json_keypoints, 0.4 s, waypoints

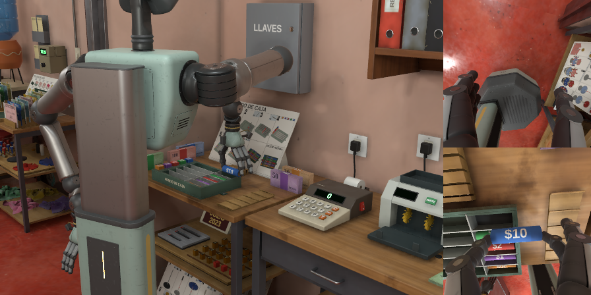R 534 -50 895, -1 0 -100, -35 -94 1, 81, tips 0 -51 145, 23 80 144, 0 47 147, -23 77 145. L 135 371 573, 0 0 -100, 97 -25 0, 126, tips 0 76 145, 23 -74 147, 0 -74 147, -23 -74 147. Base. Camera -1241 -950 1518, 85 45 -26, 47 -88 0
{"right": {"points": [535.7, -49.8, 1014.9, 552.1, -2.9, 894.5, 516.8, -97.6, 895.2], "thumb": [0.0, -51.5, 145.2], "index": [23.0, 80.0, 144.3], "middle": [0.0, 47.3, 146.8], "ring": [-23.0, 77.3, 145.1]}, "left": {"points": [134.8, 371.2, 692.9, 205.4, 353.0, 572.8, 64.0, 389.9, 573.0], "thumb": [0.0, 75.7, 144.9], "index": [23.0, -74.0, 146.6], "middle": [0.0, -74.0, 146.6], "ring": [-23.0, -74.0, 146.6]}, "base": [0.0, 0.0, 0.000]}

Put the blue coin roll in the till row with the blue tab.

{"right": {"points": [570.0, -4.9, 1002.9, 584.7, 35.5, 882.8, 554.5, -45.5, 883.0], "thumb": [0.0, -19.9, 141.0], "index": [23.0, 78.2, 145.2], "middle": [0.0, -0.6, 133.8], "ring": [-23.0, 77.8, 145.0]}, "left": {"points": [134.4, 371.2, 693.0, 205.1, 353.0, 573.0, 63.7, 389.9, 573.1]}, "base": [-0.1, -0.1, 0.000]}
